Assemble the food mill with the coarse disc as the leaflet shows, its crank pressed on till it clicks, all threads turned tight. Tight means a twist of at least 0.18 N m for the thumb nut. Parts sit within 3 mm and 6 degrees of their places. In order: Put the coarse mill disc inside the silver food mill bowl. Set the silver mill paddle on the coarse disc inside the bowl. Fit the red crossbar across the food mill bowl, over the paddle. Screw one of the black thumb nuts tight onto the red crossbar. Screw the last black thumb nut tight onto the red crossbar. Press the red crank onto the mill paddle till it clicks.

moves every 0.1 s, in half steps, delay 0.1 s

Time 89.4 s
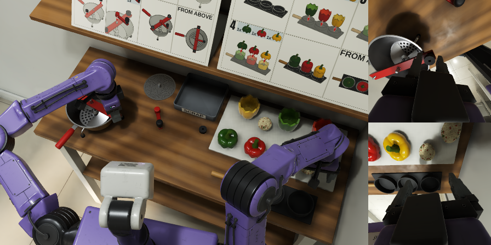C560 R585792369500600500597500478094e527697324 L433790425500600500551500414038e365739376

L500500500500354500500e507468489
L500498500500354500500
L500498500500354500500e511464487
L500498500500354500500
L500500500500362500500e513464485
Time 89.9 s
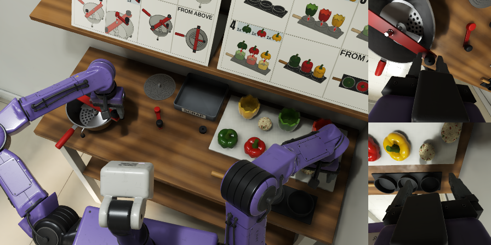C560 R585793369500600500597500478094e527697324 L433790425500600500599500512038e368730373

L500500500500400500500
hold
hold
hold
hold
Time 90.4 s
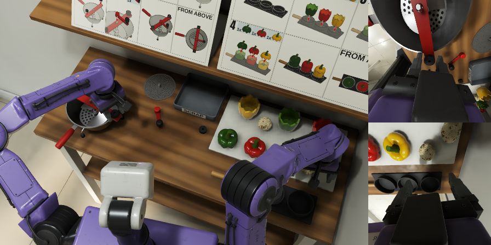C560 R585792369500600500597500478094e527697324 L433790425500600500578500562038e369727371

L500498500500500500462
hold
hold
hold
L500498500500508500500
L500500500500548500500
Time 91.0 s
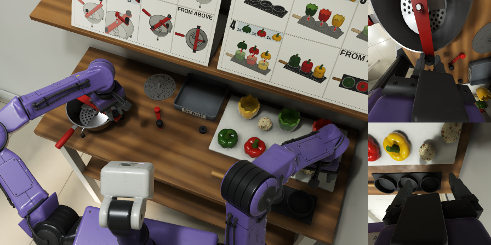C560 R585792369500600500597500478094e527697324 L433790425500600500578500562025e369727371

L500500500500592500500e487530511
L500500500500628500500
L500500500500640498500
L500500500500644500500e487540513
L500500500500646500500
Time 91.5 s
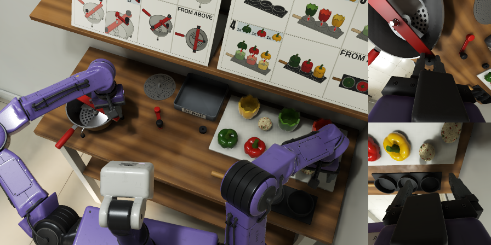C560 R585792369500600500597500478094e527697324 L433790425500600500600500495025e367733374

L500500500500646500500
L498500500500646500500e491538513
L498500500500646500500
L498500500500646500500
L498500500500646500500e497536512
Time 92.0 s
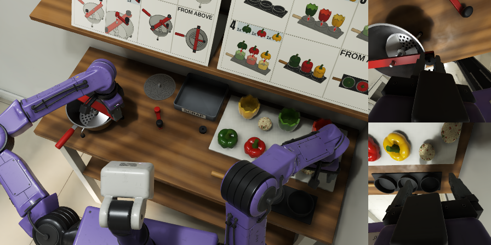C560 R585792369500600500597500478094e527697324 L434790425500600500545500410025e365741376

L498500500500646500500
L498500500498646500500
L498500500498646500500e499534510
L498500500500646502500
L498500500500648502500
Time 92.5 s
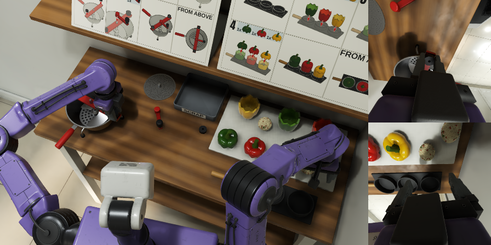C560 R585793369500600500597500478094e527697324 L433790425500600500444500417025e364748378

L498500502500648502500
L498500502500646502500e503532510
L500500502500646502500
L500500502500646502500
L500500500500646502500e509534511
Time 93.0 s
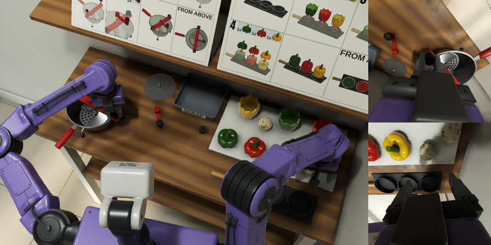C560 R585792369500600500597500478094e527697324 L433790425500600500400500508025e365754380

L500500500500646500500
L500500500500646500500
L500498500500646500500
L500500500500646500500e509536509
L500500500500638500500
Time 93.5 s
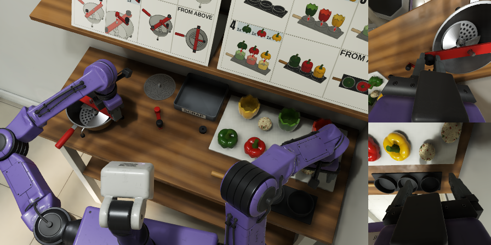C560 R585792369500600500597500478094e527697324 L433790425500600500458500591025e366761382

L500500500500600500500
hold
hold
L500498500500504500500
hold
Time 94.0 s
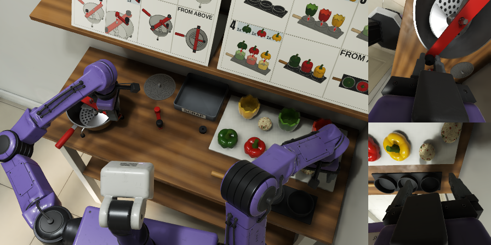C560 R585793369500600500597500478094e527697324 L433790425500600500511500599025e367764383

hold
L500498500500500500513
hold
hold
hold
L500500500500476500500
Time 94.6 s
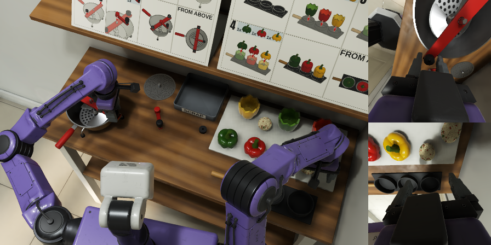C560 R585792369500600500597500478094e527697324 L433790425500600500511500599038e367764383

L500500500500430500500e498486498
L500500500502388500500
L500500498502364500500
L500500498500356500500
L500500500500354500500e491466491
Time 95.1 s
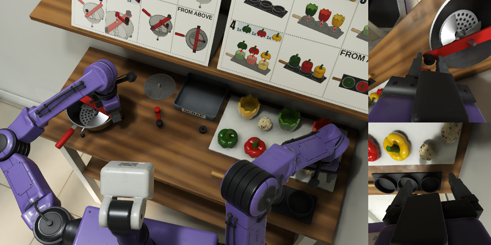C560 R585792369500600500597500478094e527697324 L433790425500600500443499582038e366759381

L500498500500354500500
L500500500500354500500
L500498500500354500500e497468492
L500500500500354500500
L500500500500354500500e497474492
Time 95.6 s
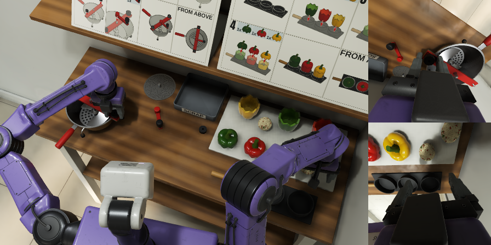C560 R585793369500600500597500478094e527697324 L433790425499600500400499491038e365752380

L500500500500354500500
L500498500500354500500
L500498498500354500500e501470492
L500498498500354500500
L500500498500354500500
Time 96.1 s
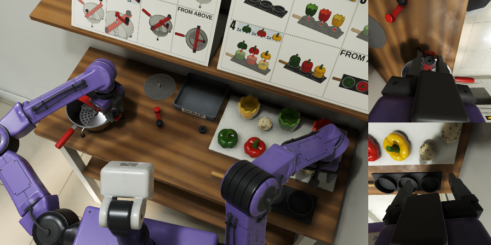C560 R585793369500600500597500478094e527697324 L433790425500600499459500409038e365745378

L500500500500354500500e503470492
L500500500500354500500
L500500500500354500500e505472492
L500498500500354500500
L500498500500354500500e507468489
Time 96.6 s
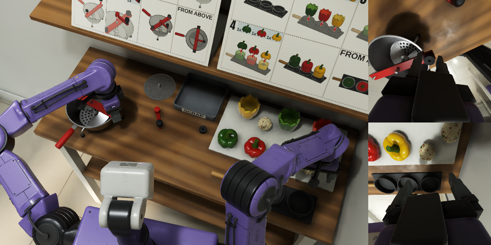C560 R585793369500600500597500478094e527697324 L433790425500600500559500419038e365739376

L500498500500354500500
L500500500500354500500e509466489
L500500500500354500500
L500500500500354500500e511464487
L500500500500354500500
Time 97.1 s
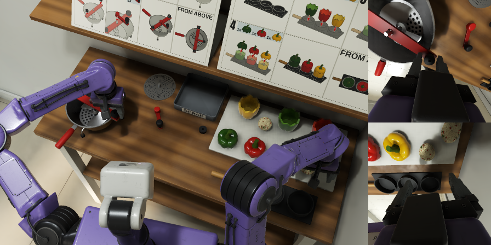C560 R585792369500600500597500478094e527697324 L433790425500600500599500512038e367731373

L500500500500378500500
L500498500500424500500
L500498500
hold
L500500500500498500500
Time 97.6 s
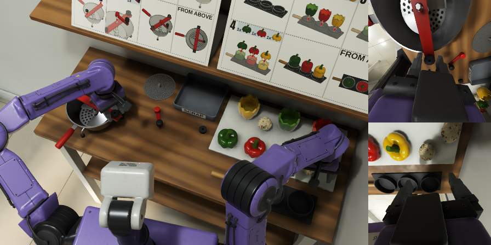C560 R585793369500600500597500478094e527697324 L433790425500600500579500562038e369726371

hold
hold
L500500500500500500462
hold
hold
hold
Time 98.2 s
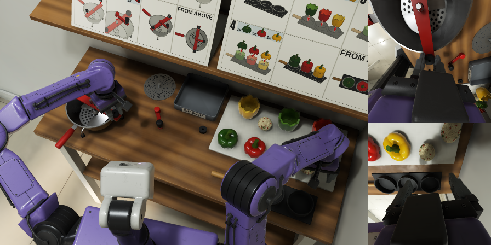C560 R585792369500600500597500478094e527697324 L434790425500600500578500562025e369726371

L500500500500508500500
L500500500500548500500e488522507
L500500500500596500500
L500500500500632500500
L500500500500646500500e485542515
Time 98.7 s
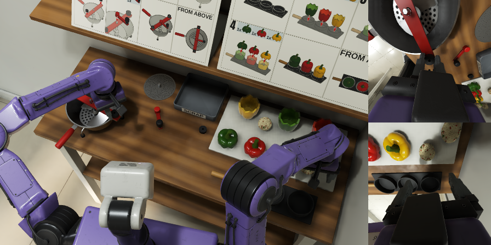C560 R585792369500600500597500478094e527697324 L433790425500600500597500524025e368730373

L500500500500648500500
L500500500500648500500e487544515
L500500500500650500500
L500500500500650500500
L500500500498650500500e495536512
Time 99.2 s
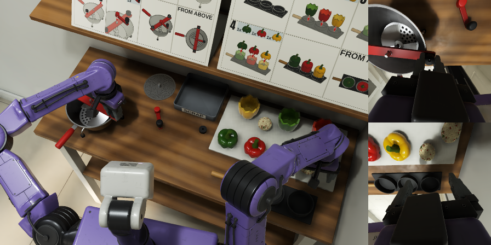C560 R585792370500600500597500478094e527697324 L433790425500600500567500426025e365738375

L500500500498650500500
L500500500498650500500
L500500500498650500500e499532512
L500500498498650500500
L500500498498650500500e499536512
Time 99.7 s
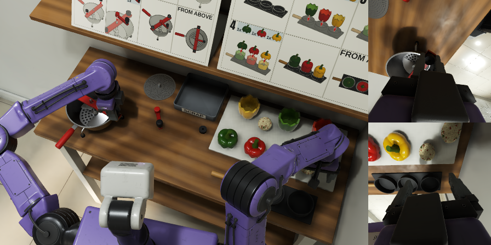C560 R585792370500600500597500478094e527697324 L433790425500600500466500406025e365745378

L500500498500650500500
L500500500500650500500
L500500500500650500500e503532510
L500500500500650502500
L500500500500650502500e503538510
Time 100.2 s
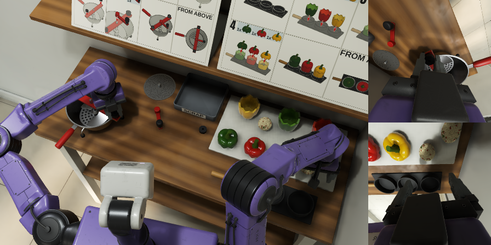C560 R585793369500600500597500478094e527697324 L433790425500600500401500486025e365752380

L500500500500650500500
L500500500500650500500
L500500500500646500500e502534506
L500500500500628500500
L500500500500604500500
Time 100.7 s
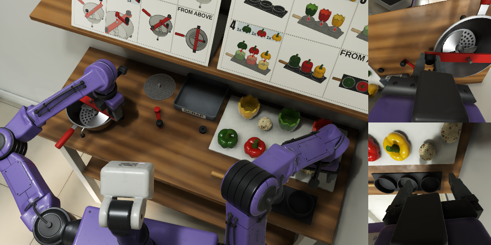C560 R585793369500600500597500478094e527697324 L433790425500600500439500579025e366759381

L500500500500566500500
hold
hold
hold
hold
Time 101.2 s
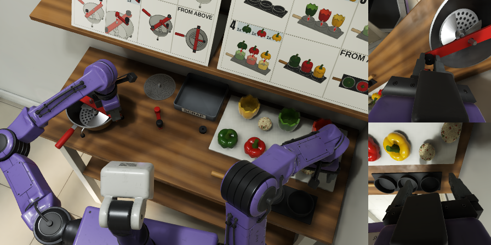C560 R585792369500600500597500478094e527697324 L434790425500600500464500593025e366760382

L498500500500522500500
L498500500500542500500e504516504
L498500500500560500500
L498500500500562500500
L500500500500546500500
hold
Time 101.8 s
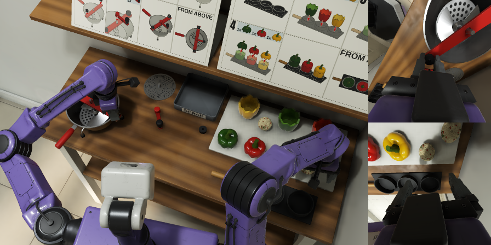C560 R585793369500600500597500478094e527698324 L433790425500600500495500600025e367763382

hold
hold
hold
L498500500500500500513
hold
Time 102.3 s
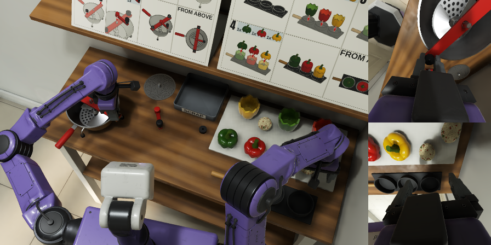C560 R585792369500600500597500478094e527698324 L433790425500600500501500600034e367764382

hold
L500500500
L500500500500476500500
L500500500500434500500
L500500500500396500500e494474494
L500500500500374500500
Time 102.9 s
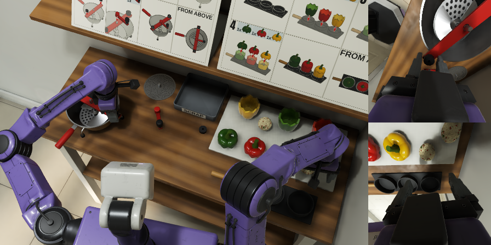C560 R585793369500600500597500478094e527697324 L433790425500600500481500598038e366761382

L500500500500366500500
L500500500502364500500e493470492
L500498500502364500500
L500500498500364500500
L500500500500364500500e500470494
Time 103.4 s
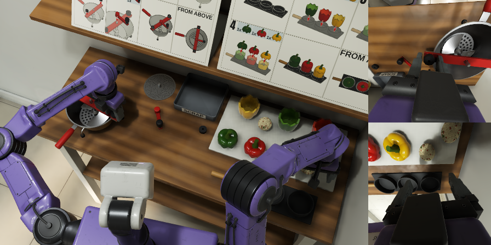C560 R585792369500600500597500478094e527697324 L433790425500600500409500541038e365755380

L500500500500364500500
L500498500500366500500
L500498500500364500500e500474494
L500498500500388500500
L500500500500430500500
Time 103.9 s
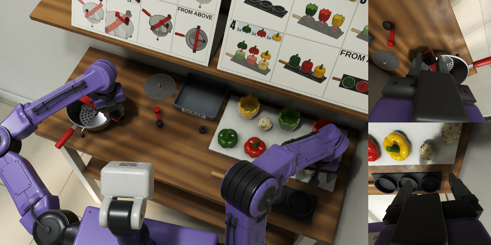C560 R585792369500600500597500478094e527697324 L433790425500600500415500447038e365749379

hold
L500500500500492500500
hold
L500500498
hold
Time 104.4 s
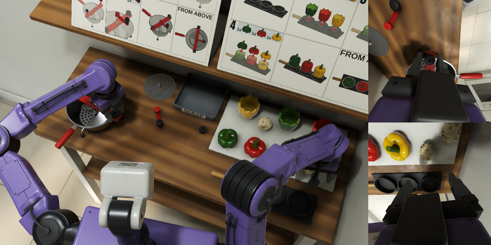C560 R585792369500600500597500478094e527697324 L433790425500600500429500430038e365748379

hold
L500500500500500500462
hold
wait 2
L500500500500504500500
L500500500500522500500
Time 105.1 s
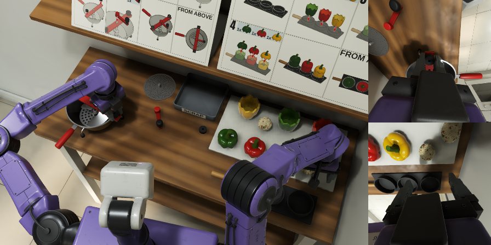C560 R585792369500600500597500478094e527697324 L433790425500600500428500430025e364748379

L500500500500544500500
L500500500500562500500
L500500500500568500500
L500500500500570500500e500516504
L500500500500570500500
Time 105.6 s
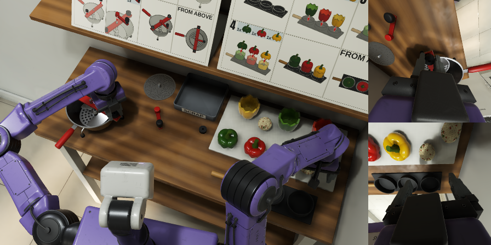C560 R585792369500600500597500478094e527697324 L433790425500600500411500454025e364749379

L500500500500570500500
L500500500500570500500
L500500500500570500500e502520506
L500500500500570500500
L500500500500570500500
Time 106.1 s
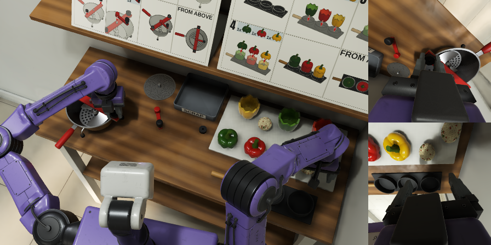C560 R585792369500600500597500478094e527697324 L433790425500600500400500508025e365754380

L500500500500566500500
L500500500500548500500
hold
hold
hold
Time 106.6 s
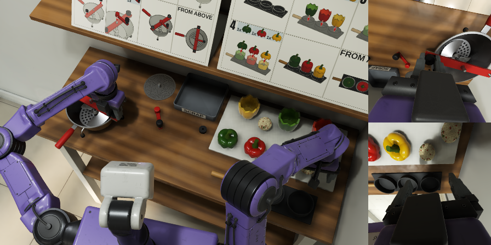C560 R585792369500600500597500478094e527697324 L433790425499600500410499543025e365755381

hold
L500500500500522500500
L500500500500544500500
L500500502500562500500e504520506
L500500502500568500500
